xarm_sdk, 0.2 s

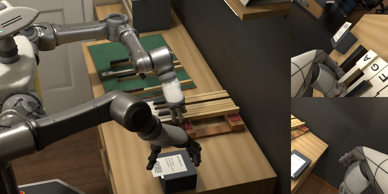R 471 -513 287, 0 0 -100, 100 0 0, 104, tips 9 -10 133, 25 112 135, 7 113 135, -11 113 131. L 607 -124 76, 23 -4 -97, 0 100 -4, 9, tips 16 -36 135, 26 -62 136, 7 -62 136, -11 -47 60. Base. Camera 228 -1284 1152, 17 76 -63, 97 -23 -1
right.set_servo_cartesian([471.2, -512.7, 286.8, -179.9, -0.1, 90.0])
right.set_gripper_position(850)
right.move_thumb(8.8, -10.0, 133.1)
right.move_index(24.9, 112.2, 134.9)
right.move_middle(6.5, 112.7, 135.3)
right.move_ring(-11.4, 113.1, 131.3)
left.set_servo_cartesian([607.5, -123.7, 75.6, -177.4, 13.4, -179.2])
left.set_gripper_position(75)
left.move_thumb(16.2, -36.5, 134.7)
left.move_index(25.9, -61.6, 136.3)
left.move_middle(6.5, -62.1, 136.0)
left.move_ring(-10.9, -47.0, 60.1)
base.move(0.0, 0.0, 0.0)

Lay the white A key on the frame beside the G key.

right.set_servo_cartesian([471.1, -512.7, 286.8, -179.9, -0.1, 90.0])
left.set_servo_cartesian([607.5, -123.6, 75.8, -177.5, 13.4, -179.2])
left.set_gripper_position(79)
left.move_thumb(16.4, -36.5, 134.3)
left.move_index(25.7, -62.0, 136.1)
left.move_middle(6.4, -62.5, 135.5)
left.move_ring(-10.9, -47.1, 60.1)
base.move(-0.1, -0.2, 0.0)
